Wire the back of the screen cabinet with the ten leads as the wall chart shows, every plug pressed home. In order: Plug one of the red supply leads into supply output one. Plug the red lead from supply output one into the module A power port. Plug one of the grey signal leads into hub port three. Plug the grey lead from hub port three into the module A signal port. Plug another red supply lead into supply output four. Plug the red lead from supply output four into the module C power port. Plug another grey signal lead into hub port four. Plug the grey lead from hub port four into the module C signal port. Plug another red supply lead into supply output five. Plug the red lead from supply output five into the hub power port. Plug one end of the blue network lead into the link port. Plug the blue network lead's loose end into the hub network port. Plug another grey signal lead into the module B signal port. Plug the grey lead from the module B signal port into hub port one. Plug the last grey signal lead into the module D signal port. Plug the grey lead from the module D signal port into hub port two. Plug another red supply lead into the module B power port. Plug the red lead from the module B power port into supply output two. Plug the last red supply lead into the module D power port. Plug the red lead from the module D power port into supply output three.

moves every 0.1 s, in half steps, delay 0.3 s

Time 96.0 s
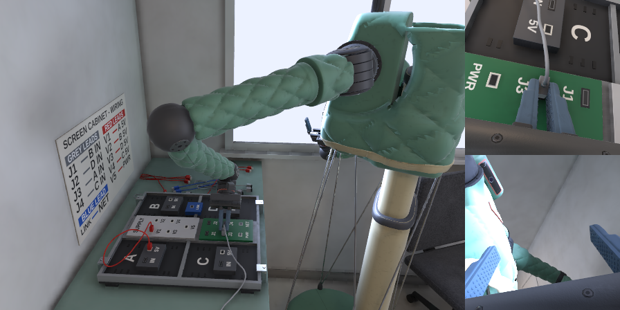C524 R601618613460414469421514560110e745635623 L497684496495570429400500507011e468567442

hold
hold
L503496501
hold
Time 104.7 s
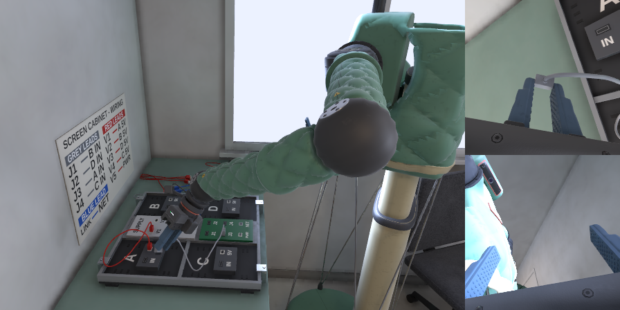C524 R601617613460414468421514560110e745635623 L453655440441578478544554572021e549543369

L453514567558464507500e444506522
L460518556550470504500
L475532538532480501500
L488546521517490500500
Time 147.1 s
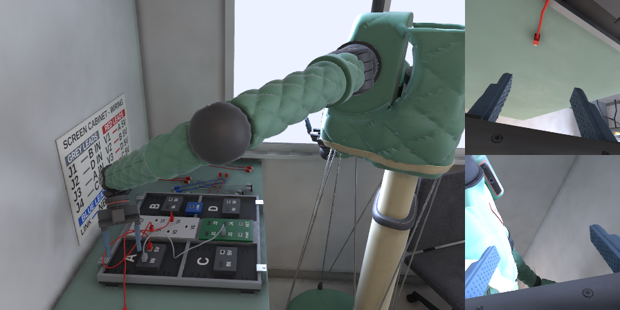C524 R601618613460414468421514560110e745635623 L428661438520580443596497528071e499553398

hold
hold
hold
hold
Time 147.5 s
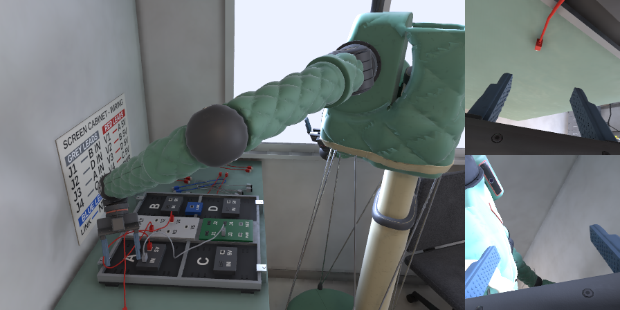C524 R601618613460414469421515560110e745635623 L428667436520579443594500533071e498554399

hold
L501496504
hold
hold
hold
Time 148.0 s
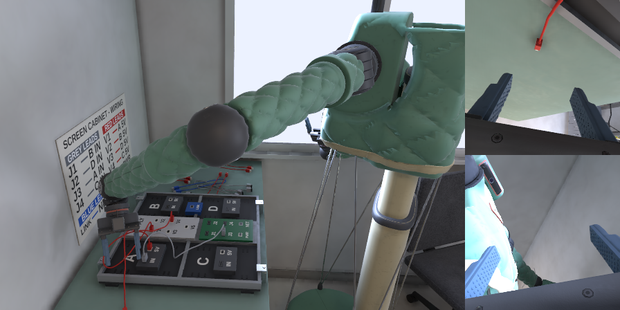C524 R601618613460414468421514560110e745635623 L428666436520580443594500533071e498554399

L504516488501502502460
L506540475503502501460
L508568457503504501460
L508582449503506501466e493516509
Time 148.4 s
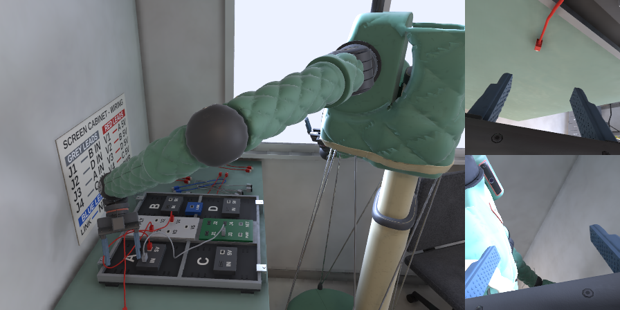C524 R601618613460414469421514560110e745635623 L428666437520580443594500533071e498554399

L509584446503506501500e489518512
L506568456503506501500
L508554468501504502500
L507540483
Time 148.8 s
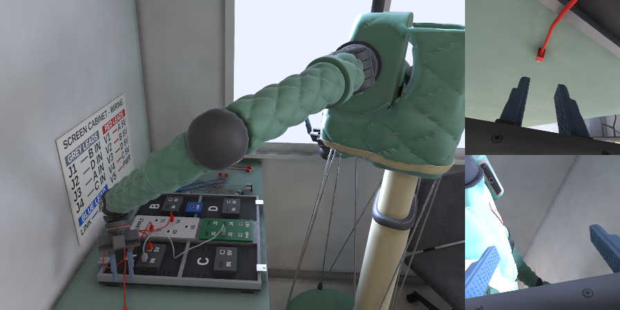C524 R601618613460414468421514560110e745635623 L429679429518580444595500530031e497557400

L506532492
L505528496
L503518497
hold
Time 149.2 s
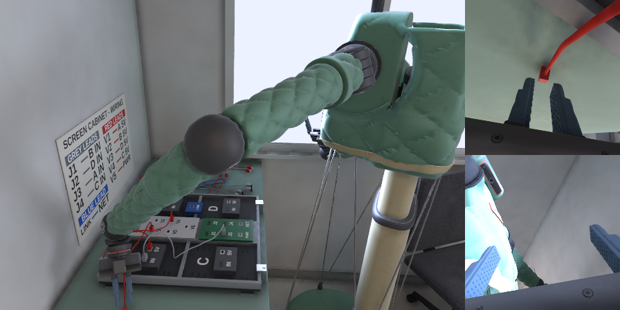C524 R601618613460414468422514560110e745635623 L429692422516581444596500528021e496560402

hold
hold
L503494501500500500479
L503496501
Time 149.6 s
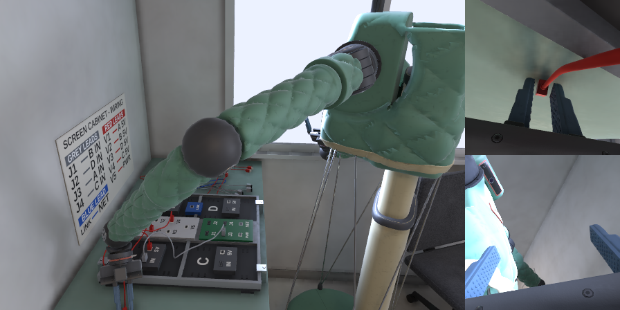C524 R601618613460414468421514560110e745635623 L430697421516581444596500528021e495562403

hold
hold
hold
hold
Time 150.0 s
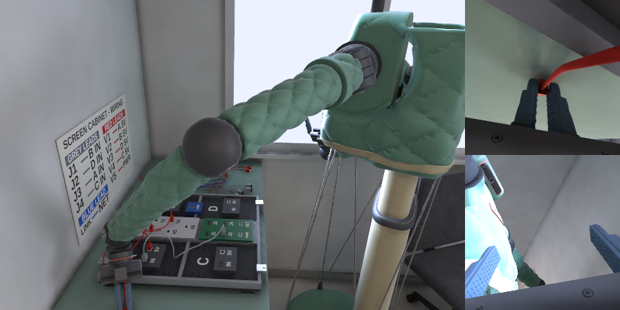C524 R601618613460414468421514560110e745635623 L430697421516581444596500528011e495562403

L503474501
L504448505
L506420513
L514408527503502501500
L533400541517504505500
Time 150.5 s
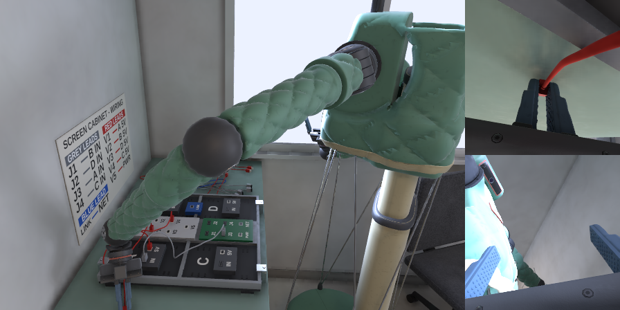C524 R601618613460414468421515560110e745635623 L429694421516581444596500528011e495562403

L558404556530508507500
L581416563546512510500
L594430569555514511500
Re496504501 L603436570561514511500e631456425
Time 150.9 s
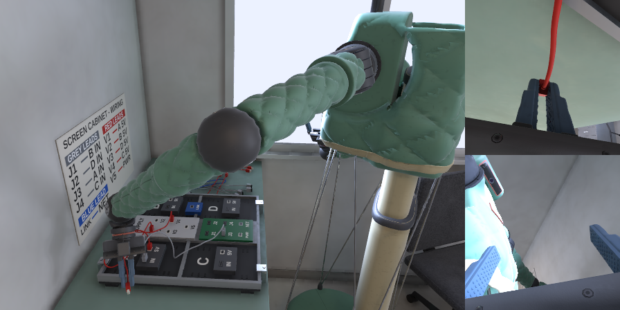C524 R601618613460414468421515560110e745635623 L434676427513585450597501526011e504555394

L603444576563516510500e630466436
L608456579566516507500e625470446
L616468583568518506500e620476456
L616484583565516505500e606482465
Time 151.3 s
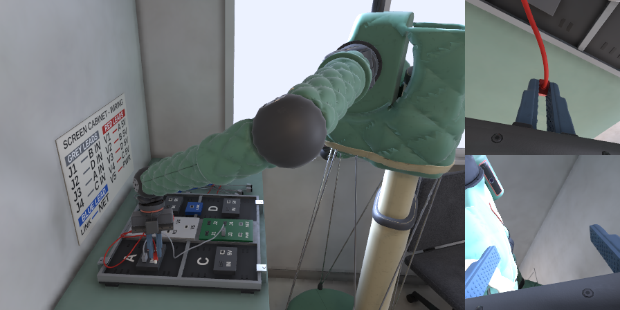C524 R602617613460414468421514560110e745635623 L450663439503598478599501517011e527544378

L619498581565516503500e593492474
L614508579563516499500e572502481
L608518573561516498500e555518487
L583532556546510499500e529524492
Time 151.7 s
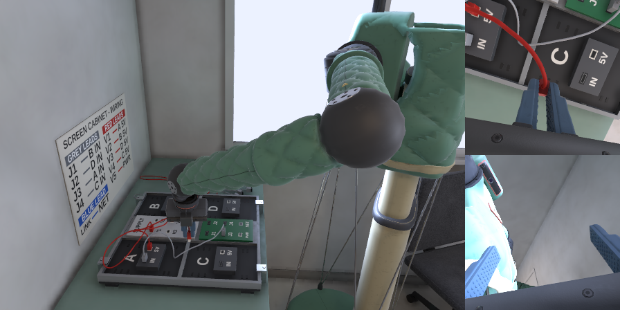C524 R601617613460414468421514560110e745635623 L475657458498596527600501504011e551539369

L555548536530506500500
L528562520515504499500e456514507
L512566509e431500515
Re499500498 L503560503e424492520
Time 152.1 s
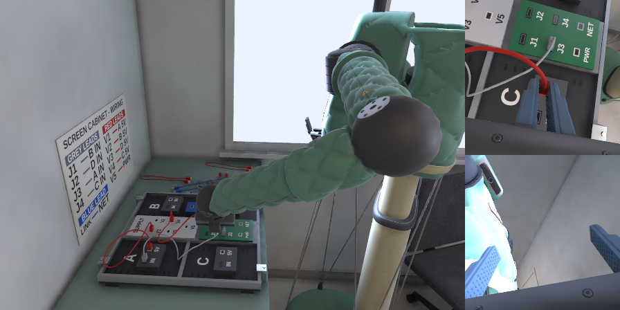C524 R602617613460414468421514560110e745635623 L494662470503580560600500495011e562541366

L501552502e435496520
L503532501e460502514
L503510501
hold
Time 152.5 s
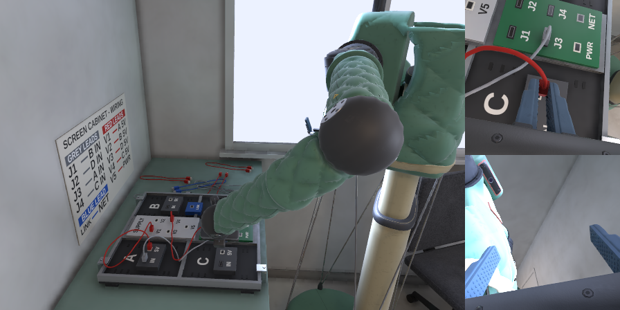C524 R601618613460414468421514560110e745635623 L496675472504578563600500494011e551542369

hold
L504504501485500501500e486494507
L503514501473500501500
L501516504469500502500
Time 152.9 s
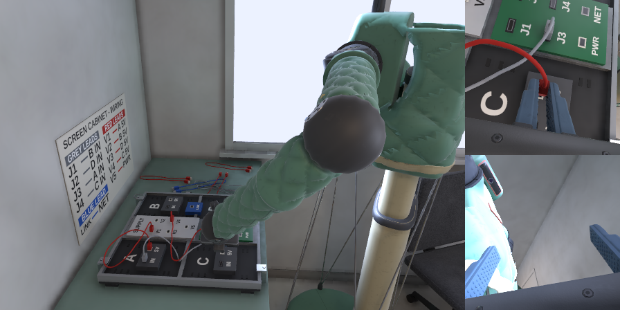C524 R601617613460414468421514560110e745635623 L496678472504578563600500494011e546542371

L499516503479498501500
L501510504
L502506506500500500500
L505500509504500501500
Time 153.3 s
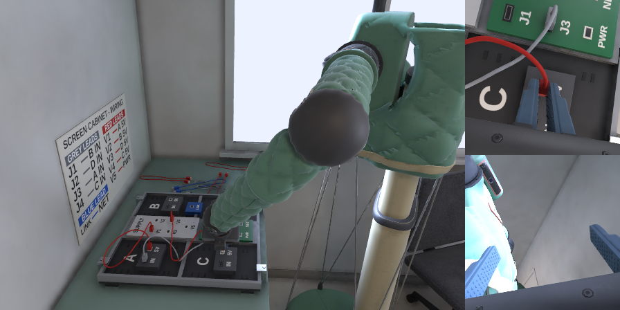C524 R601618613460414469421514560110e745635623 L497681472503587549600500494011e540541373

L505500509515500499500
L506502504523500498500
L504504499525500498500
L501506496521500499500e508514497
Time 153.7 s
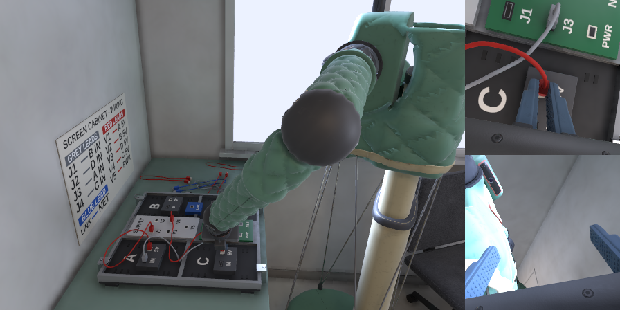C524 R601617613460414468421514560110e745635623 L496682473503587550600500495011e538541374

L501508496513500500500
L502510495e490504501
L503512497498500501500e482498504
L504512501494500500500e475496509
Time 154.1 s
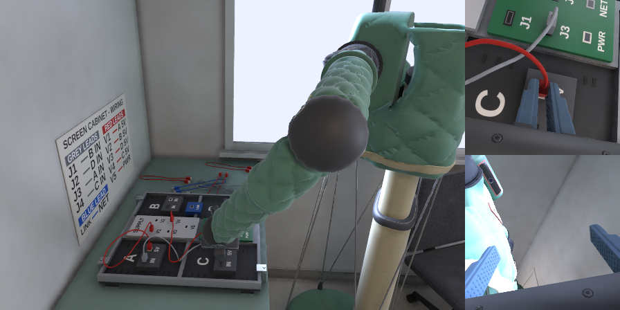C524 R602618613460414468422514560110e745635623 L496683472504577563600500494011e540543373

L503510503e477498508
L501508504
L503508501
L502508499
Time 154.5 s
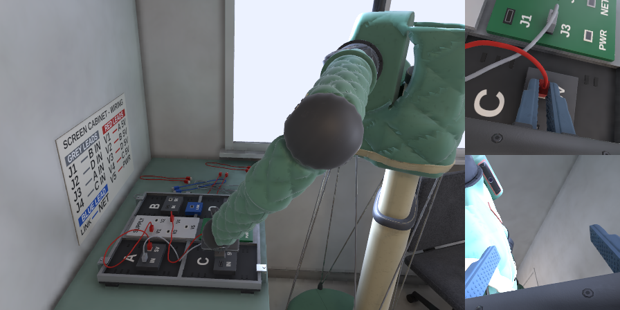C524 R601618613460414469422514560110e745635623 L496684472503578563600500495011e538543373

L502504499
L502500499
hold
hold
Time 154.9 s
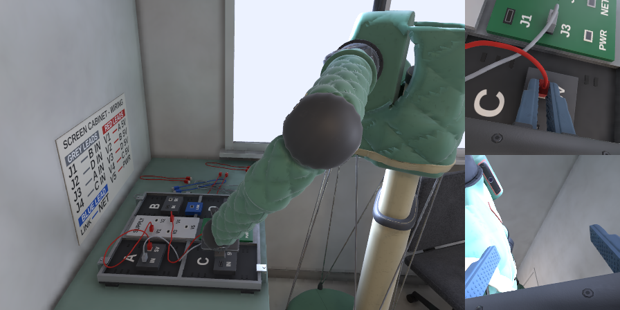C524 R602618613460414468421514560110e745634623 L496684472503577564600500495011e538542373

hold
L503500501498500501510
hold
hold
hold
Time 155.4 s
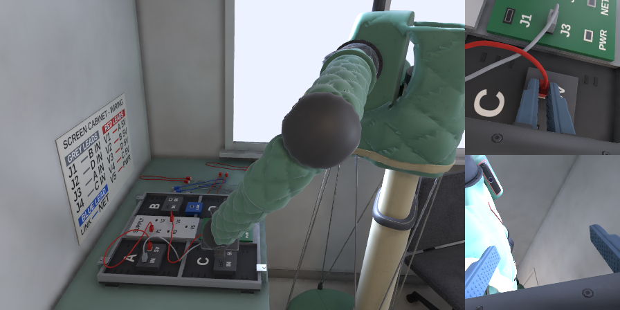C524 R601617613460414468421514560110e745634623 L496684472504578563600500494011e538542373

hold
hold
hold
hold
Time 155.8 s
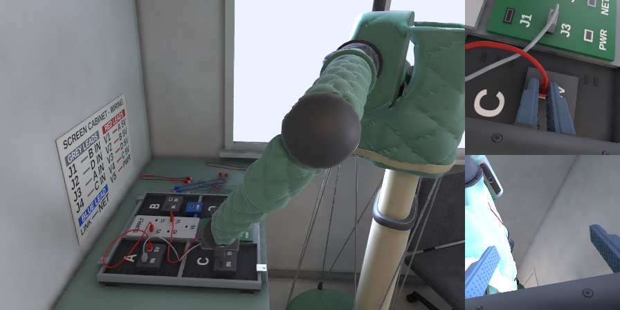C524 R601617613460414468421514560110e745634623 L496684472503578563600500494011e538542374

L502480487
L501462472
L501446461
L500438458
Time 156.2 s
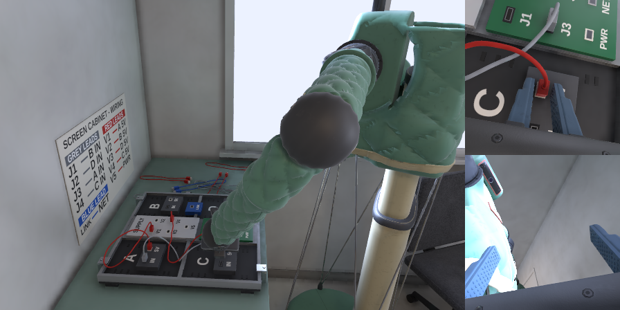C524 R601617613460414468421514560110e745634623 L496684472504578562600500494021e537542374

L500434458
L499432460500502500500e572468481
L496424470501508504500e573470483
L491422486503518509500e561480487
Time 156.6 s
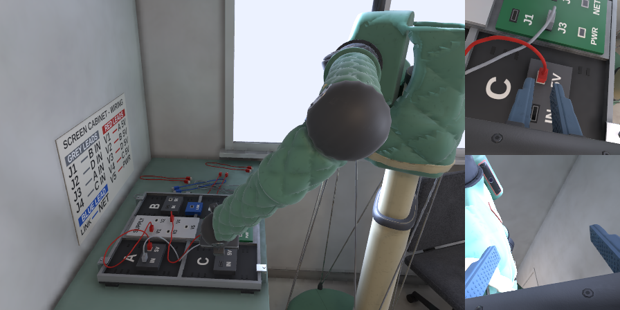C524 R601618613460414468421514560110e745634623 L496677466503578562600500495021e548536370

L486444522505538520500e518504496
L478468552507554527500e475526502
L474482571511564532500e448542510
L474486571513564531500e443538512
